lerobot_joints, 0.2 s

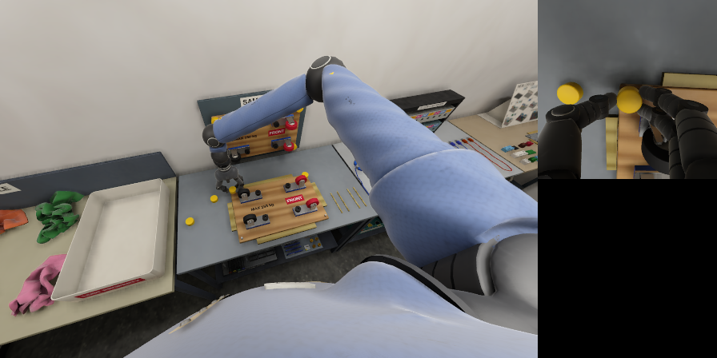R joints 88 10 -118 92 -63 -4 -101, 711 58 55, 1 -2 -100, 5 -100 2, 30, tips 0 -26 176, 15 26 178, -15 26 178. Torso joints 849. Camera 132 -19 857, 59 -13 -79, -22 -98 0
{"j1.pos": 88.2, "j2.pos": 10.2, "j3.pos": -117.9, "j4.pos": 92.4, "j5.pos": -63.1, "j6.pos": -4.0, "j7.pos": -100.9, "grip.pos": 20, "thumb_x.pos": 0.0, "thumb_y.pos": -26.1, "thumb_z.pos": 176.3, "index_x.pos": 15.2, "index_y.pos": 26.4, "index_z.pos": 177.7, "middle_x.pos": -15.2, "middle_y.pos": 26.2, "middle_z.pos": 177.6, "t1.pos": 848.5}

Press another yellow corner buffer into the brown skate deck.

{"j1.pos": 87.7, "j2.pos": 10.0, "j3.pos": -118.2, "j4.pos": 91.9, "j5.pos": -62.7, "j6.pos": -4.3, "j7.pos": -101.2, "grip.pos": 10, "thumb_x.pos": 0.0, "thumb_y.pos": -12.6, "thumb_z.pos": 171.5, "index_x.pos": 15.2, "index_y.pos": 15.0, "index_z.pos": 174.1, "middle_x.pos": -15.2, "middle_y.pos": 15.9, "middle_z.pos": 174.8, "t1.pos": 848.5}
